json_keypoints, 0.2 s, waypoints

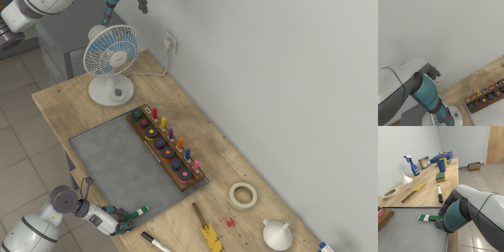R 572 -307 21, 72 -3 -70, -6 -100 -3, 2, tips 24 41 154, 24 73 155, 9 54 91. L 816 92 581, 0 0 -100, -100 0 0, 119, tips 21 14 152, 30 -130 154, 6 -130 154. Base. Camera 283 -814 1371, 44 43 -79, 79 -60 12
{"right": {"points": [486.0, -304.3, 105.0, 572.7, -296.2, 21.7, 571.4, -318.3, 21.1], "thumb": [23.5, 40.6, 153.9], "index": [24.0, 72.7, 154.8], "middle": [8.9, 53.7, 90.5]}, "left": {"points": [816.7, 92.5, 700.7, 746.7, 92.3, 581.0, 885.7, 92.1, 580.4], "thumb": [21.4, 13.5, 151.9], "index": [29.9, -129.6, 153.6], "middle": [5.8, -130.1, 154.5]}, "base": [0.0, 0.0, 0.000]}

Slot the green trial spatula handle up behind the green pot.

{"right": {"points": [487.2, -304.3, 117.1, 573.6, -297.5, 33.6, 572.4, -317.4, 33.1], "thumb": [21.4, 50.7, 151.3], "index": [25.0, 64.3, 153.4], "middle": [8.9, 53.7, 86.5]}, "left": {"points": [817.2, 92.0, 700.9, 747.1, 91.8, 581.2, 886.1, 91.6, 580.6]}}
